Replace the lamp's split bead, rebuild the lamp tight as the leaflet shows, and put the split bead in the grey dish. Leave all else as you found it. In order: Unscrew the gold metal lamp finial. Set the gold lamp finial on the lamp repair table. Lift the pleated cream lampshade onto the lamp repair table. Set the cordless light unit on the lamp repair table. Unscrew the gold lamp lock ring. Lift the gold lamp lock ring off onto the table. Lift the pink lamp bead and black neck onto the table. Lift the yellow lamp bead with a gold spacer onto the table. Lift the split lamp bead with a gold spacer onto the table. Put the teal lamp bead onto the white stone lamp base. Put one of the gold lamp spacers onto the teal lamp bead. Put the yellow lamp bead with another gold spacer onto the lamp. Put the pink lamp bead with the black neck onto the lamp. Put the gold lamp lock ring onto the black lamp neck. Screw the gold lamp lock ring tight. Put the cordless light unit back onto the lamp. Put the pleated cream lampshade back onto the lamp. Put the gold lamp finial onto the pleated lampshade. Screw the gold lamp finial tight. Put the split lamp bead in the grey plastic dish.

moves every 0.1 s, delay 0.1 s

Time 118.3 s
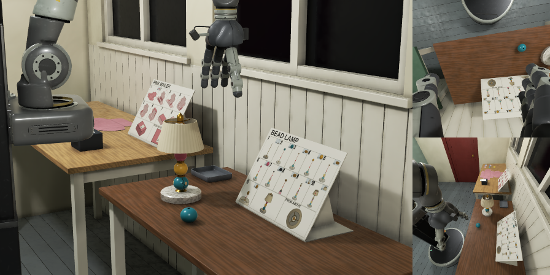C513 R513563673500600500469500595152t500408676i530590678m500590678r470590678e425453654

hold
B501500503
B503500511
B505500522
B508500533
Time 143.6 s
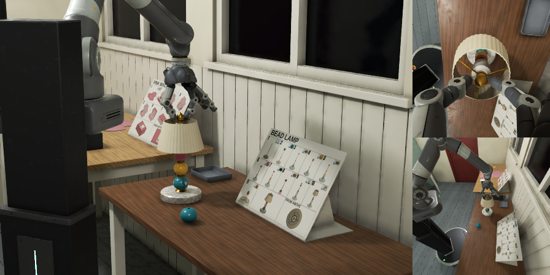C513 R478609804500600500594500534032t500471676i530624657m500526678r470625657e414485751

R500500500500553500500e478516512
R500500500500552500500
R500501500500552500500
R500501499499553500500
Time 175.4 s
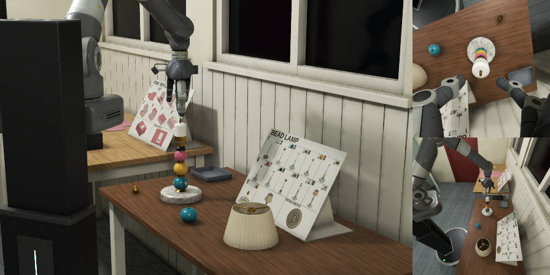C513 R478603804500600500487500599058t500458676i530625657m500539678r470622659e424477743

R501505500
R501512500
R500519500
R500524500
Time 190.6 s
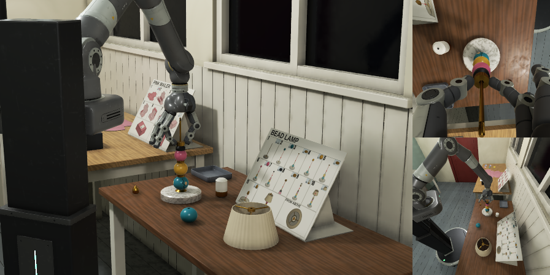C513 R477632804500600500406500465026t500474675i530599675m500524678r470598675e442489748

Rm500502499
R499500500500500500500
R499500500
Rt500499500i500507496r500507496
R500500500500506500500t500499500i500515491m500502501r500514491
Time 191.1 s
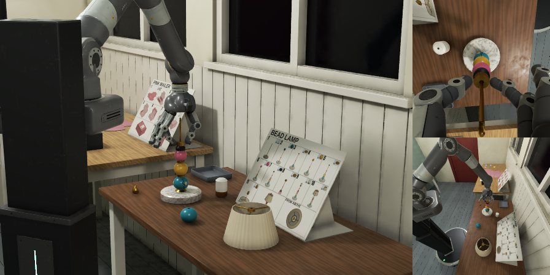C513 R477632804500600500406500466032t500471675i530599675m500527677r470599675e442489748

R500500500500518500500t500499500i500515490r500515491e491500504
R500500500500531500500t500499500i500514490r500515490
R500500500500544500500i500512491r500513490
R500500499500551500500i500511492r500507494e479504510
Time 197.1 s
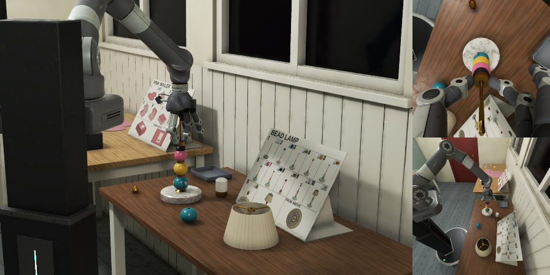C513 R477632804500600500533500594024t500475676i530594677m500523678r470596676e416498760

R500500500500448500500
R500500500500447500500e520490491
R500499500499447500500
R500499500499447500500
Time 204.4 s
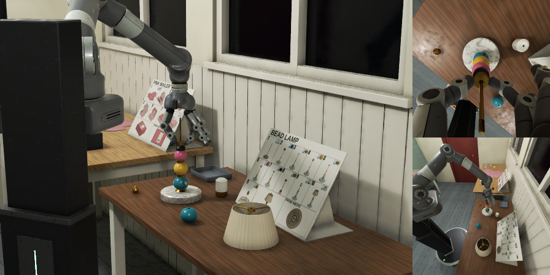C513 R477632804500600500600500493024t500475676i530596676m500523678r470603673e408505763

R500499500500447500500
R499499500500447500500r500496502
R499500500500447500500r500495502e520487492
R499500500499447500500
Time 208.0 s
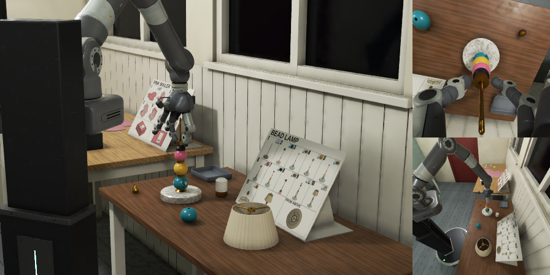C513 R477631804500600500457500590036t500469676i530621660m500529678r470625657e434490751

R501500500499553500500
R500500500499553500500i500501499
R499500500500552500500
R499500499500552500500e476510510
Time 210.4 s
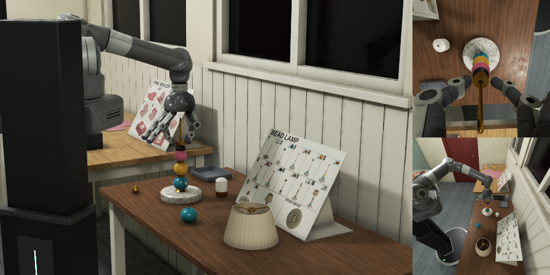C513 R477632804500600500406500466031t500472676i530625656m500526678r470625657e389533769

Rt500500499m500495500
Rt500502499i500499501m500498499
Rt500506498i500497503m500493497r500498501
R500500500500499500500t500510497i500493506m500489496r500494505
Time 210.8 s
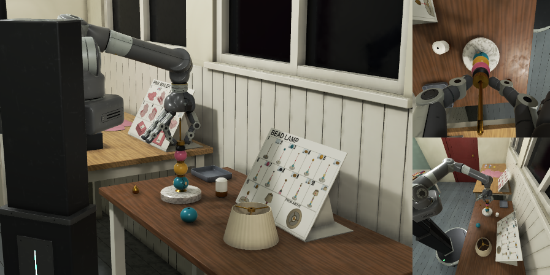C513 R477632804500600500406500466027t500473676i530625657m500523678r470624658e389533769

R500499500500485500500t500512497i500492507m500487496r500492506
R500499499500466500500i500492507m500487496r500492506
R500499499500454500500t500510497i500492506r500492506
R500499500500449500500i500492506r500492505e509480498
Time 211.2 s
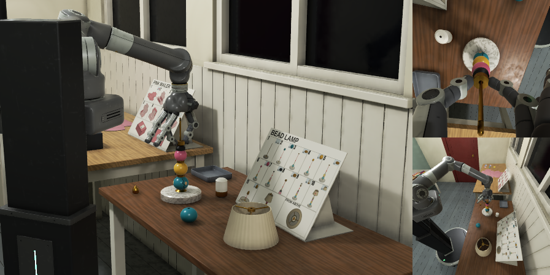C513 R477632804500600500431500428024t500474676i530615665m500522678r470615665e392527769

R500499500500447500500i500493505r500492505
R500499500500446500500i500493505r500492505
R500499500500447500500i500496503r500492505
R500499500500447500500r500492505
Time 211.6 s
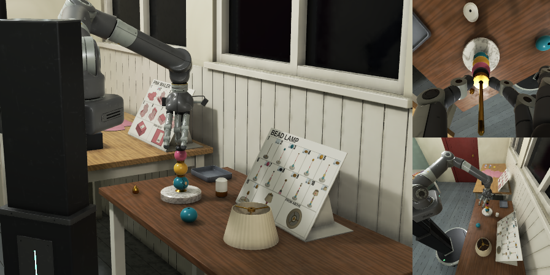C513 R477632804500600500497500400025t500475676i530608670m500523678r470607670e396520768

R499499500500447500500i500500499r500492504
R500499500500447500500r500491504e515480494
R500499500500447501500
R499499500500447501500
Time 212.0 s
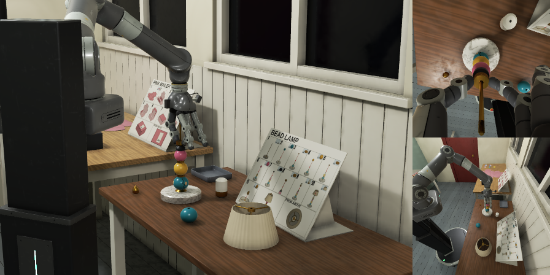C513 R477632804500600500579500438024t500475676i530603674m500523678r470596675e405508764

R499499500500447500500
R499499500500447500500e518484492
R500499500500447500500
R500499500500447501500
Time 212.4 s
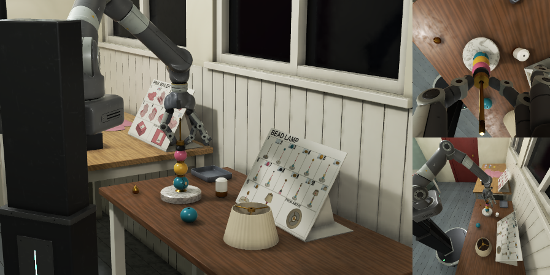C513 R477632804501600500600499507024t500475676i530602674m500523678r470595676e412501762

R499499500500448501500
R499499500500448500500e519488492
R499499500500447500500
R499499500500447501500
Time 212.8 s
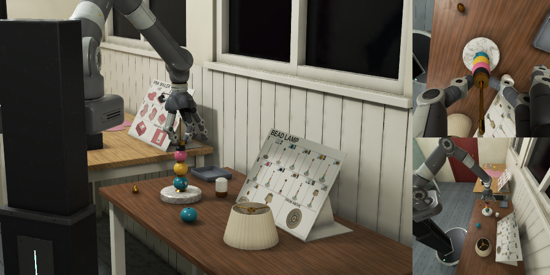C513 R477632804501600500562500578025t500475676i530602674m500523678r470595676e421495758

R499499500500447501500
R499499500500447500500e519493491
R499499500500447500500
R499499500500447500500
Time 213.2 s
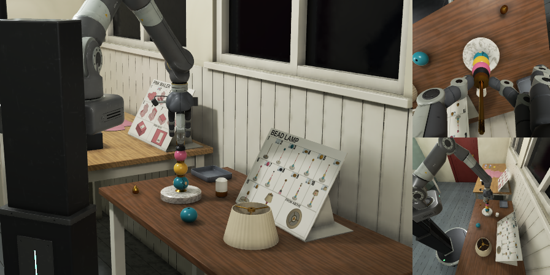C513 R477632804500600500474500596024t500475676i530602674m500523678r470595676e433490752

R500499499500447500500
R499499499499447500500
R499499500499447500500e517499492
R499499499500448500500
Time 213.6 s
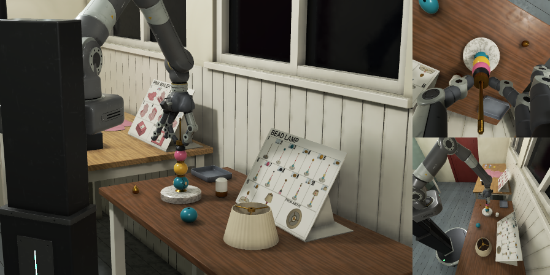C513 R477631804500600500416500554024t500475676i530602674m500523678r470595676e441489748

R499499499500448500500
R500500499500447500500
R500500500500449501500e517501492
R500500500500453501500
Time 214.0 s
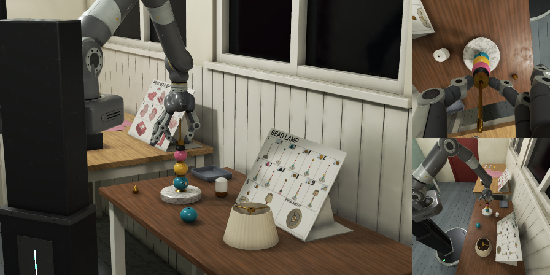C513 R477631804500600500403500475024t500475676i530602674m500523678r470595676e449488744

R500499500500468500500
R500497499500488500500
R499496500
hold
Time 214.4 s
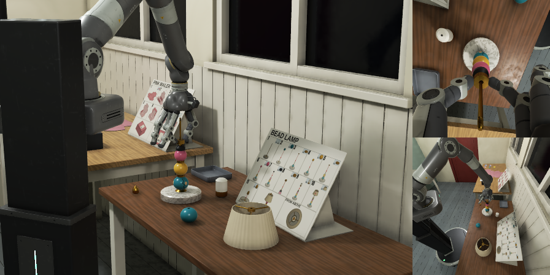C513 R477631804500600500420500440024t500475676i530602674m500523678r470595676e453488742

hold
R500493500
R500485500
R500474499
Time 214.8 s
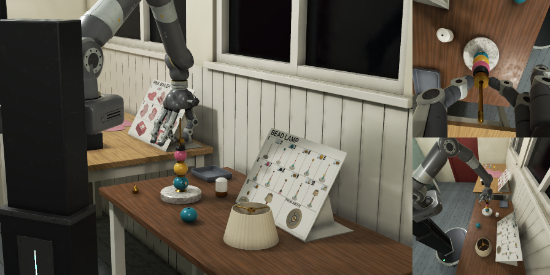C513 R477628804500600500420500440024t500475676i530602674m500523678r470595676e453487741

R501465499
R500459500
R500457500
R499460499499501500500
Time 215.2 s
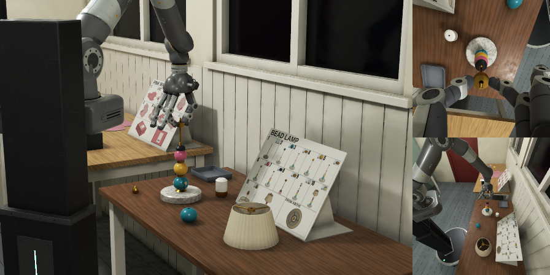C513 R477612804500600501420500441024t500475676i530602674m500523678r470595676e450480735

R498468497499502500500
R496484492500504500500
R494500486500505500500
R491516481500508500500
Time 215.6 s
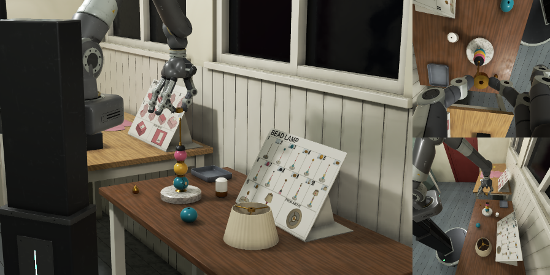C513 R476602801500600500417500444024t500475676i530602674m500523678r470595676e446472729

R488528477499512500500
R488535477499515500500
R489538478500517500500
R490537479500517500500e498508512
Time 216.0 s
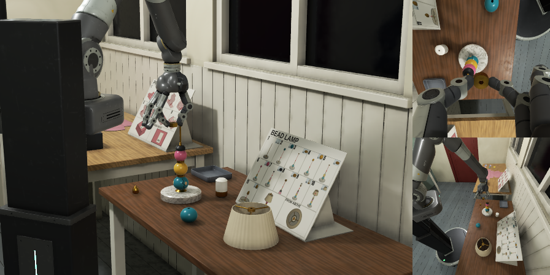C513 R471615791500600500408500462024t500475676i530602674m500523678r470595676e445472729

R491536480500517500500e497510514
R492535483501517500500e499512515
R492535484500517500500
R493535484500517500500
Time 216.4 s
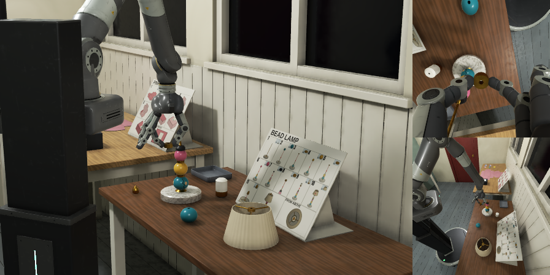C513 R466633782500600500400500492024t500475676i530602674m500523678r470595676e445479737

R493536485500518500500i500506496m500486495
R493537486500517500500
R494538488500517500500
R494540489500517500500
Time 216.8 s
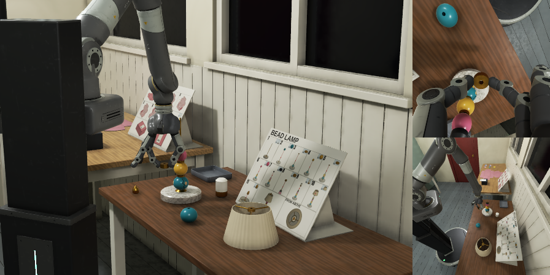C513 R463650776500600499402500519024t500475676i530602674m500523678r470595676e446489746

R495542489501517500500
R496545491501516500500
R496545493500514500500
R497539495500511500500
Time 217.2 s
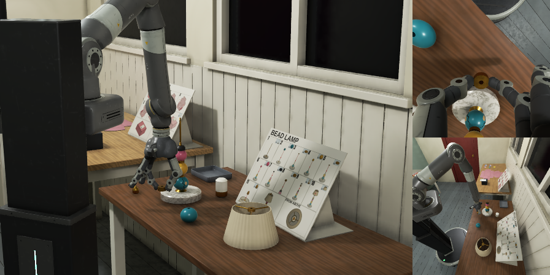C513 R462668772500600500409500541024t500475676i530603674m500523678r470595676e450500752

R499530498501507499500
R500520499501504500500
R500513500
R500510499500500500500
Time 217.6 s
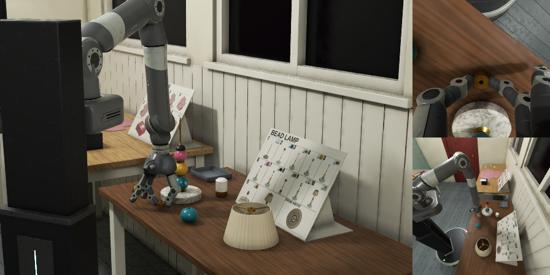C513 R461680771500600500413500550024t500475676i530603674m500523678r470595676e453513757

R500507500
R500504500
Rt500507498i500504497m500489496
Rt500502500i500502499m500496499
Rt500499500i500501500m500501500
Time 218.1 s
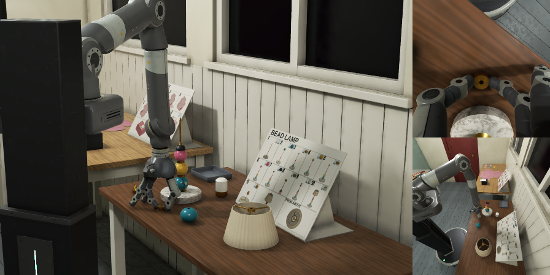C513 R461683771500600500413500550024t500475676i530602674m500523678r470595676e453516758

Rt500497500m500502500
Rt500496500m500503500
Rt500495500i500499500m500504500
Rt500491500i500511493m500508500r500514493
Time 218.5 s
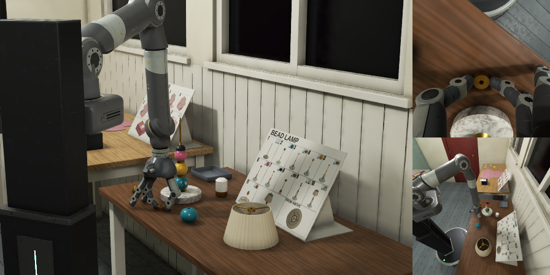C513 R461683771500600500413500550028t500473675i530603674m500525678r470595676e453516758

Rt500491500i500516489m500509500r500520489
Rt500491500i500517488m500508500r500517490
R500499500t500493501i500511491m500506501r500515490
R500493500i500509492r500514490
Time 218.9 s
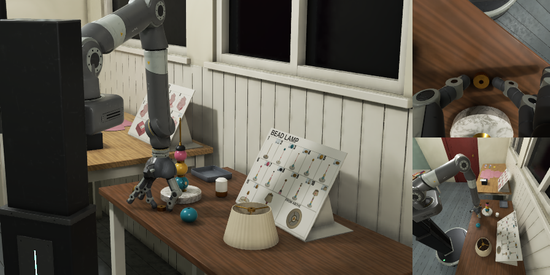C513 R461683771500600500413500550043t500466675i530616665m500532677r470611667e453516758

R500484500501499500500t500496500i500505496m500503500r500510493
R500472500503499499500i500505496m500502500r500506495
R501464500506499498500t500497500i500504496m500504500
R502460503511499497500t500497500m500504500
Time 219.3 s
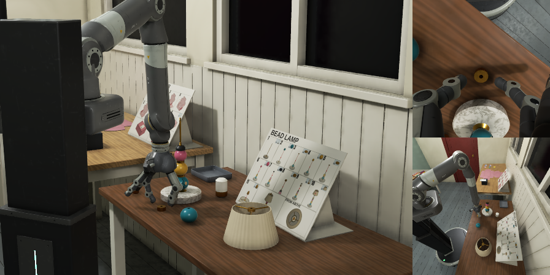C513 R461676771501600502413500549052t500461676i530623659m500536678r470624658e453509755

R504459506515498496500i500502498r500502498
R506462509516497495500i500504496e523470464
R507466511517498496500e527478463
R510468515518498496500e526484465
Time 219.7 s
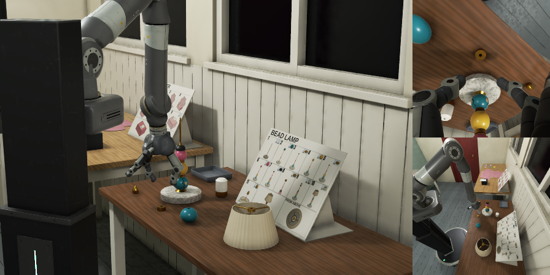C513 R463658774507597523411495546058t500458676i530622660m500540678r470623659e459493742

R510471519517498496500e524490468
R511476522515499497500e521496475
R512483522512499498500
R510492518508499499500
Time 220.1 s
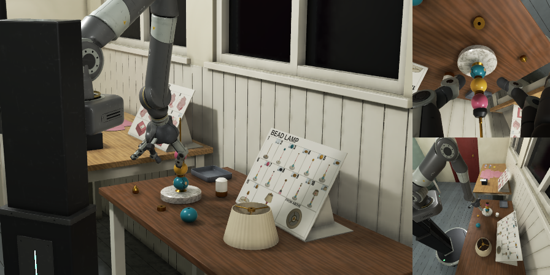C513 R468645783512588546410490542059t500458676i530622660m500540678r470623659e468488729

R505498512505500500500
R502500506
hold
hold
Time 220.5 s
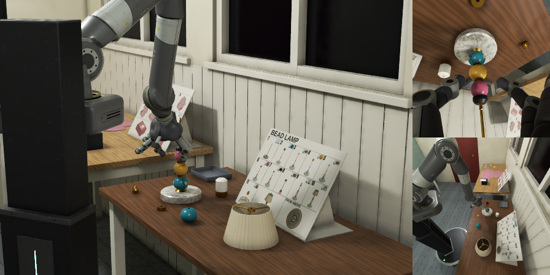C513 R470642789512584552410488541059t500458676i530622660m500540678r470623659e471489727

R503501505
R506502512
R508504519
R510505523
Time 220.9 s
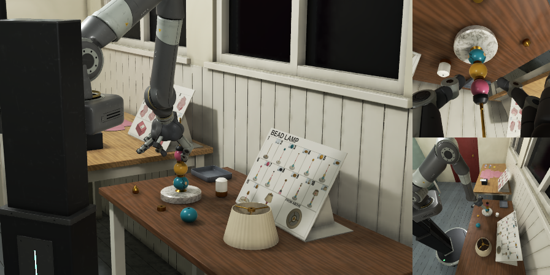C513 R472643792512584553410488541059t500458676i530622660m500540678r470623659e471491729

R510505521
R509503517
R506502513
R504502510t500504500i500503497m500496500r500502498
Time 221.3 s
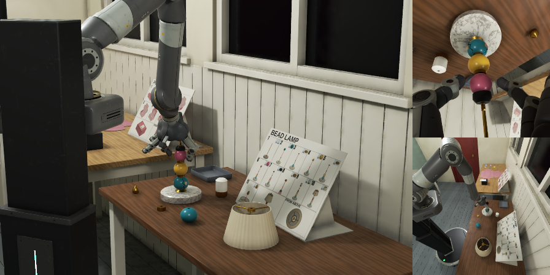C513 R476645800512584553410487541059t500458676i530622660m500540678r470623659e471493731

R502501505t500512500m500488500
R501500501500499499500m500488500
Rt500512500m500488500
Rt500501500m500498499
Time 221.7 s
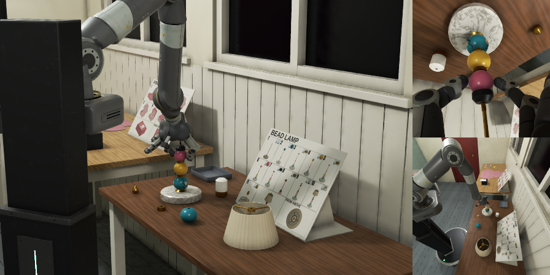C513 R477646803512584553409488540043t500466676i530621660m500532678r470622659e471494733

Rt500503498i500502499m500492497r500501499
Rt500506497i500497502m500486495r500496503
Rt500509497i500493505m500485495r500492506
Rt500510498i500492506m500485496r500492506
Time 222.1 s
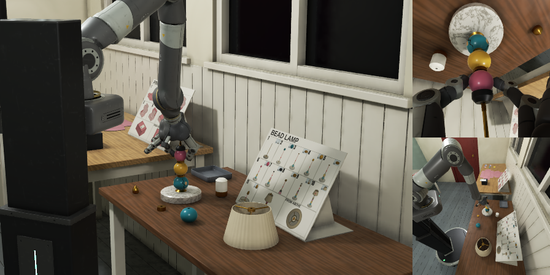C513 R477646803512584553409488540040t500466676i530621660m500530678r470620661e471494733

R500498500i500492506r500495504
R500492500i500492505r500498501
R500484500i500492505
R500473500i500492505
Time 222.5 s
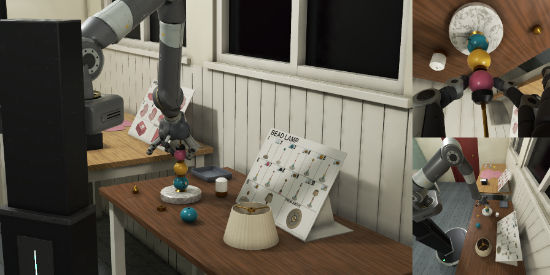C513 R477644803512584553409488540040t500467676i530611668m500530677r470608670e470493732

R500463500i500492505r500502498
R500455499i500492505
R500452500
R500452500
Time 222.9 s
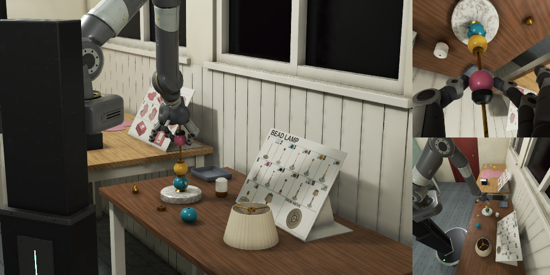C513 R477628803513584553409488540039t500467676i530602673m500530677r470602674e463481725

R500452501
R500455500
R500461502500501501500
R500474509500503501500
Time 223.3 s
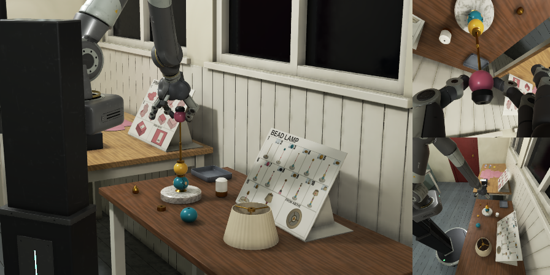C513 R477605803513584553409488540039t500467676i530598675m500530677r470602674e452465711

R501489517500504500500
R500506523500505500500
R500516524500507500500
R500520523500508500500
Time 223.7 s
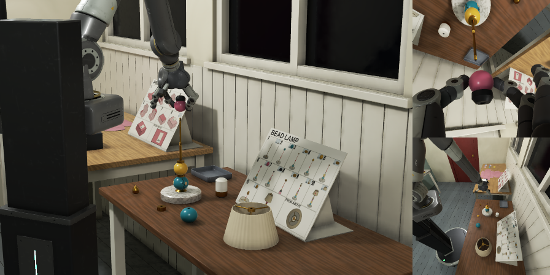C513 R477603811516584552412487547039t500467676i530598675m500530677r470602674e446467720

R500523524500509499500
R500526524500511499500
R500529526500512499500
R500534527500514499500
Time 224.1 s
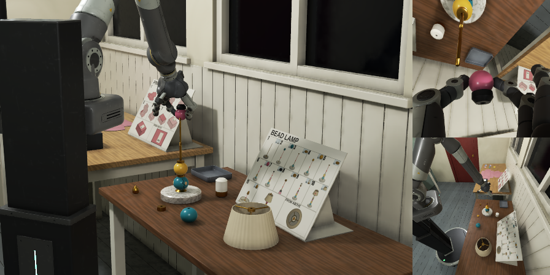C513 R478612820522584549419487558039t500467676i530598675m500530677r470602674e439473733

R500538527500516499500
R499541528500516499500
R499543528500515499500
R500544526500514499500
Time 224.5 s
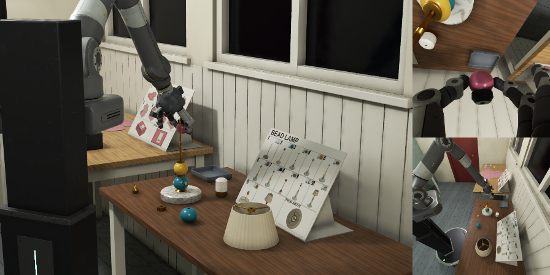C513 R478629832532585542434488574039t500467676i530598675m500530677r470602674e424490754

R500545525501513499500
R500548522501509499500e470564525
R500550520500504499500e481563519
R501551517e495557513
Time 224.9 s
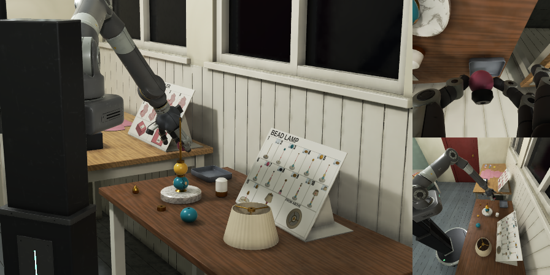C513 R478649843539585536449488585039t500467676i530598675m500530677r470602674e408517768

R501552512501500499500e503553509
R501547507
R501539504
R501528502
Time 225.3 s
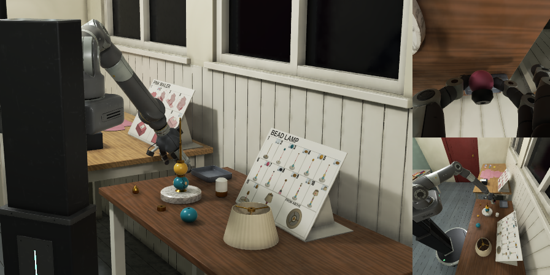C513 R478671850541585535450489586039t500467676i530598675m500530677r470602674e407541772

R501519499
R501513499
R501510499
R501506499
